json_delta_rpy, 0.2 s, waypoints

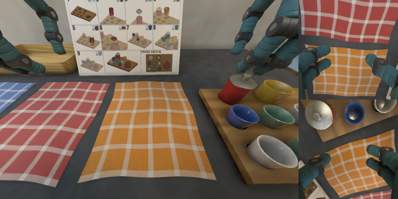R 359 -161 970, 0 1 -100, -96 29 0, 55, tips 0 -36 145, 12 36 146, -12 36 146. L 358 175 970, 0 0 -100, 100 2 0, 54, tips 0 36 145, 12 -35 146, -12 -35 147. Base. Head 0 46. Camera 189 0 1035, 70 0 -72, 0 -100 0

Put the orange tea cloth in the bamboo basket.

{"right": {"position": {"x": 0.9, "y": 15.5, "z": -16.8}, "rotation": {"roll": 0.0, "pitch": 0.0, "yaw": 4.0}, "grip": 0.39, "thumb": {"thumb_x": 0.0, "thumb_y": 4.9, "thumb_z": -0.5}, "index": {"index_x": 0.0, "index_y": -4.4, "index_z": 0.0}, "middle": {"middle_x": 0.0, "middle_y": -4.4, "middle_z": 0.0}}, "left": {"position": {"x": 0.8, "y": -14.5, "z": -18.4}, "rotation": {"roll": 0.0, "pitch": 0.1, "yaw": 0.0}, "grip": 0.38, "thumb": {"thumb_x": 0.0, "thumb_y": -4.8, "thumb_z": -0.5}, "index": {"index_x": 0.0, "index_y": 3.9, "index_z": -0.5}, "middle": {"middle_x": 0.0, "middle_y": 3.9, "middle_z": -0.5}}, "base": {"forward": 0.0, "left": -0.2, "turn_left": 0.0}}
